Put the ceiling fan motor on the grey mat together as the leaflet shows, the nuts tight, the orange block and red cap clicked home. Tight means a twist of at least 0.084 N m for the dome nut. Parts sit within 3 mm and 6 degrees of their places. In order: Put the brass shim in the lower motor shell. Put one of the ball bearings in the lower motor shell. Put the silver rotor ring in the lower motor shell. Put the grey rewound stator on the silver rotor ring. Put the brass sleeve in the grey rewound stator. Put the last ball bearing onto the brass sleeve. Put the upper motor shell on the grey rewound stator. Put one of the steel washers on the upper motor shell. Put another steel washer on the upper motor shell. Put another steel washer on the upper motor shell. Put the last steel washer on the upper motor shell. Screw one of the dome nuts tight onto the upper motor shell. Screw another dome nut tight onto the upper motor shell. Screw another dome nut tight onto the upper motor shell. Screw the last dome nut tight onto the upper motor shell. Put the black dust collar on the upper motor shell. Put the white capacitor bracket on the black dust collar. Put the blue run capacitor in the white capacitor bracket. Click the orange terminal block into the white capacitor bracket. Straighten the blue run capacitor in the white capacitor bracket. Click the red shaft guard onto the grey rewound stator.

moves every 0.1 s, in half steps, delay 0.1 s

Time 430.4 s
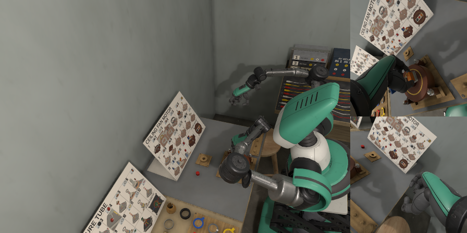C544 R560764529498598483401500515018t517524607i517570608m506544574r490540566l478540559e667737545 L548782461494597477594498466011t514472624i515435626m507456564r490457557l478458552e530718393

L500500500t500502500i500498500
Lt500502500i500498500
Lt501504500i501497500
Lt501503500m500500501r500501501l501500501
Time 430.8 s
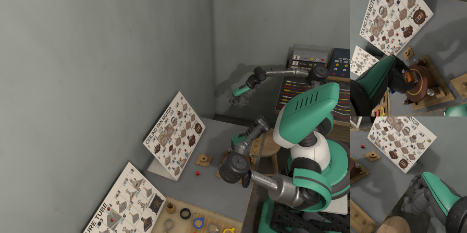C544 R560764529498598483401500515018t517524607i517570608m506544574r490540566l478540559e667737545 L548783461494597477594498466017t513475624i515433626m507455563r490457556l478458551e530718393

Lt501501500i500497500m500501505r500500503l501502502
Li499499500m500501506r500501504l501503503
L500496500m500500506l500500504
L500488500t501499500m499500506r500503504l500500504
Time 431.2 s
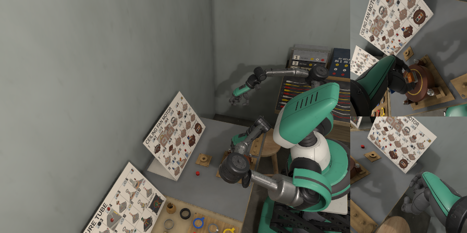C544 R560764529498598483401500515018t517524607i517570608m506544574r490540566l478540559e667737545 L548783461494597477594498466020t514478624i515430626m507456567r490458559l478460553e530718393

L499478498m500501504r500502504
L502480499501504502500m500501503
L503486497500508503500r500500502l501500502
L503492497498508504500m500500501r500500502
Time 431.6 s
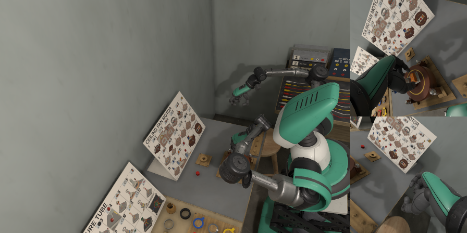C544 R560764529498598483401500515018t517524607i517570608m506544574r490540566l478540559e667737545 L548779461493597477594499465019t515477624i515429626m507457573r490461563l478460557e530717392

L502494499500506503500
L503498500r500499501l500500501
L502500499500502500500r500499501
L502500499t500497500i500505499
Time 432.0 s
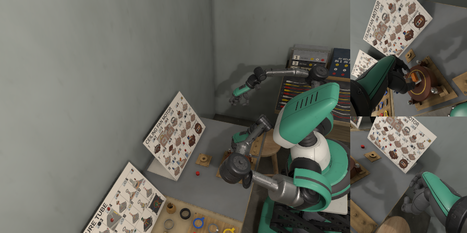C544 R560764529498598483401500515018t517524607i517570608m506544574r490540566l478540559e667737545 L548778461490597477592500461019t515477624i515429626m507457574r490460565l479460559e530716392

Lt500491500i501510500
Lt500488500i501513500
Lt500496500i500502500
Lt501486496i502514495m500500499r500500499l501500499
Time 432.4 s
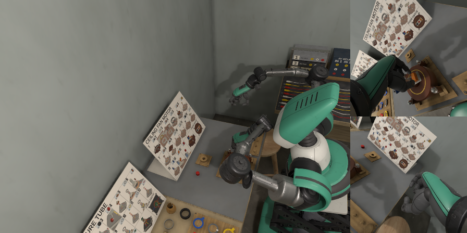C544 R560764529498598483401500515018t517524607i517570608m506544574r490540566l478540559e667737545 L548778461490597477592500460007t515469625i516438626m507457574r490460566l478461559e530716392

Lt500499500i500503500m500500501r500501500l501500501
Lt500498501r500500501
Lt500497499i500503499m499500500r500499500l500501500
Lt502476490i504523489m500500497r500500497l500500498
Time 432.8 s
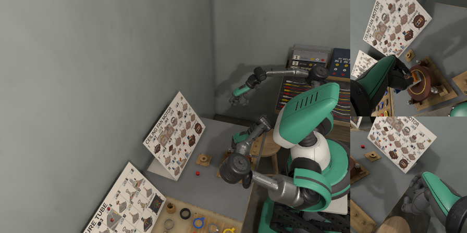C544 R560764529498598483401500515018t517524607i517570608m506544574r490540566l478540559e667737545 L548778461490597477592500460000t515464624i516444625m507457574r490460566l479461560e530716392

Lt500501500i500498500m499500500r500500499l500501500
Li499494502m500500501r500500501l500500501
hold
hold
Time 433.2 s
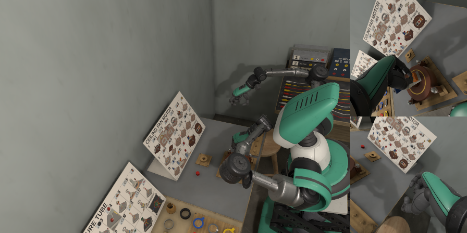C544 R560764529498598483401500515018t517524607i517570608m506544574r490540566l478540559e667737545 L548778461490597477592500460000t515461623i517446625m506457574r490460565l479461559e530716392

L500502500
L502506499
L502508499498500501500
L500510497
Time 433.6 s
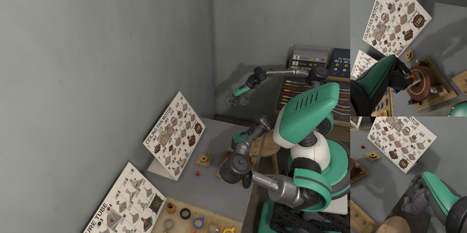C544 R560764529498598483401500515018t517524607i517570608m506544574r490540566l478540559e667737545 L549779461490597477592500460000t515463624i516443625m506457574r490460566l478461560e530716392

L500510500
L500510500
L500514497
L500518497t500497499i500503499
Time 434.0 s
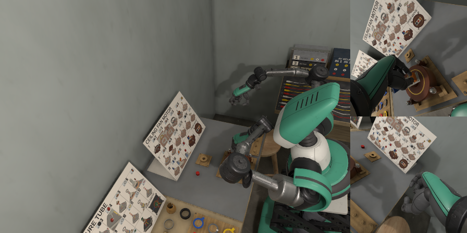C544 R560764529498598483401500515018t517524607i517570608m506544574r490540566l478540559e667737545 L548780461489597477592501460000t515464624i516444625m506457574r490460566l478461560e530717392

L500522497t501491497i501508497m500500497r500500497l500500498
L500526497t501485495i502513495l501500497
L500530497t502481493i503516493m500500497r500500497
L502532496t503478492i503517493m500500497r500500497l501499497
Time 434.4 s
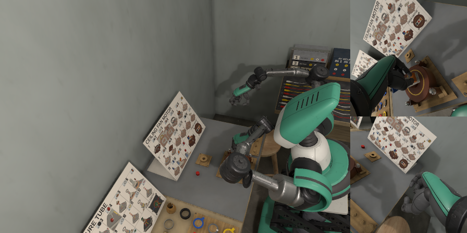C544 R561764529498599483401500515018t517524607i517570608m506544574r490540566l478540559e667737545 L548780461488597478592502461000t514466625i517447624m506456571r490460563l479461557e530717393

L498500501500500500500i503515494m500500497r500500497
R497502503 Lm500500497r500500497l501500498
Lm500500497r500500497l500500498
Lt502485495i500509496m500500497l500500498
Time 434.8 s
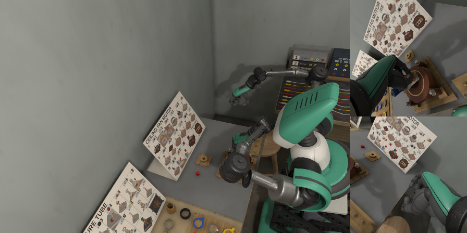C544 R560765529498598483401500515018t517524607i517570608m506544574r490540566l478540559e667738545 L548781461488597478592503461000t515460623i519452623m506456568r490460560l479460555e530717393

L500500497t502491497i499504498m500500497r500499498l500499498
Lt502492498i499502499m500499498
Lt501503501i498492503m500500509r500500508l500501507
hold
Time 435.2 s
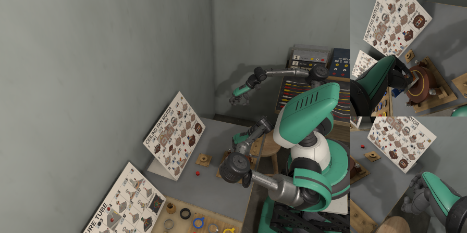C544 R560764529498598483401500515018t517524607i517570608m506544574r490540566l478540559e667737545 L548780461488597478592503461000t514461624i518451623m506456565r490459558l479460553e530717393

L500502497499502498500i498492503
L502502496499506498500i499493502
L502504496500506500500i499493502
L502504496500506500500i499493502
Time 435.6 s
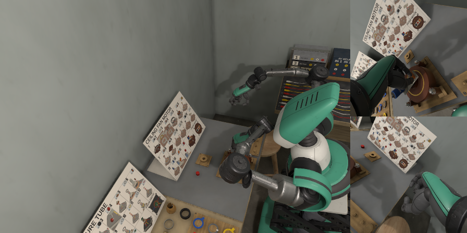C544 R560764529498598483401500515018t517524607i517570608m506544574r490540566l478540559e667737545 L549780461488597478591502458000t515463624i516446625m506456574r490460566l479461560e530717392

L502504496500506500500
L501504494500506500500i499494501
L501504494498506501500i499494501
L501504494497504500500
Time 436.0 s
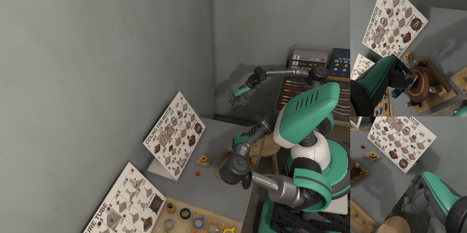C544 R560764529498598483401500515018t517524607i517570608m506544574r490540566l478540559e667737545 L549780461486597479589503454000t515463624i516443625m506456574r490460566l479461560e530717391

L500504497499502498500
Li499496501
L497498497
L497492497i499497501
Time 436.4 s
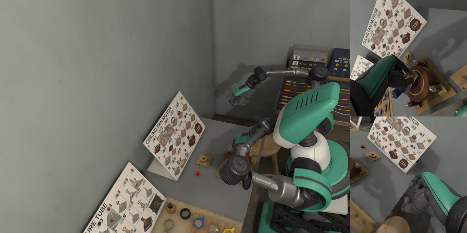C544 R560764529498598483401500515018t517524607i517570608m506544574r490540566l478540559e667737545 L549780461486597479588502453000t515463624i516442626m506456574r490460566l479461560e530717391

L499490498
L500492500i500501500
Li500503499
Li500504499
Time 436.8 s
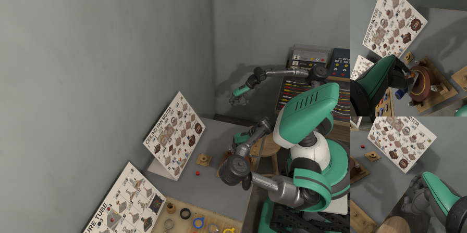C544 R560764529498598483401500515018t517524607i517570608m506544574r490540566l478540559e667737545 L549779460486597479588502453000t515463624i515440626m506456574r490460566l479461560e530717390

Li500503499
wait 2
R502498499 L502498499
R502488499e500492500 L502490499e498500501
R502476499e501486502 L502476499501500502500e497500500
